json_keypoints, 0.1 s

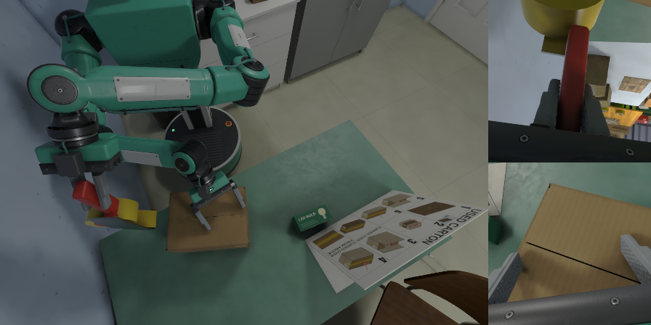R 738 187 994, 62 30 -73, 44 -90 0, 110. L 738 -33 1249, 67 -10 -73, 3 99 -11, 22. Base. Camera 878 248 1658, -41 2 -91, 12 99 -3
{"right": {"points": [663.3, 151.3, 1080.8, 709.2, 245.7, 993.7, 766.0, 128.9, 993.8]}, "left": {"points": [656.8, -21.1, 1337.2, 738.2, -12.0, 1247.0, 737.1, -53.6, 1251.5]}, "base": [0.0, 0.0, 0.000]}

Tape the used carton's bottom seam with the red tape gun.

{"right": {"points": [665.3, 152.4, 1072.4, 710.7, 245.4, 983.5, 766.4, 128.0, 984.1]}, "left": {"points": [658.1, -24.1, 1297.0, 738.8, -25.0, 1207.7, 738.3, -44.9, 1209.7]}, "base": [-0.1, 0.1, 0.000]}
